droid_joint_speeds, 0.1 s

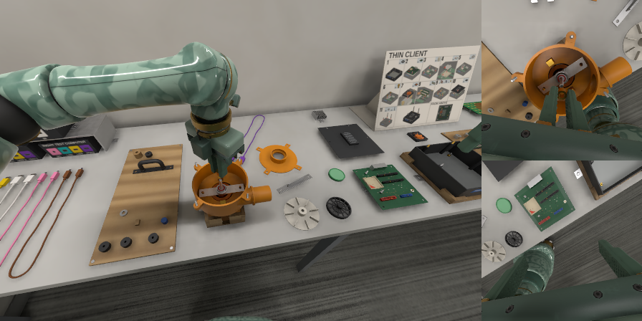R joints 134 82 -103 99 152 -140 82, 419 -491 1057, -1 0 -100, -17 -99 0, 110. L joints 104 23 -86 107 132 -115 84, 444 51 967, 0 0 -100, -62 -78 0, 14. Torso joints 258. Base. Head 0 48. Camera 179 0 1290, 67 0 -74, 0 -100 0

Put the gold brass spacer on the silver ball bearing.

[0.00, 0.00, 0.00, 0.00, 0.00, 0.00, 0.00, 0.00, -0.07, 0.01, -0.02, 0.04, -0.10, 0.04, 0.01, 0.93, 0.000, 0.000, 0.000, 0.00, 0.00, 0.00]
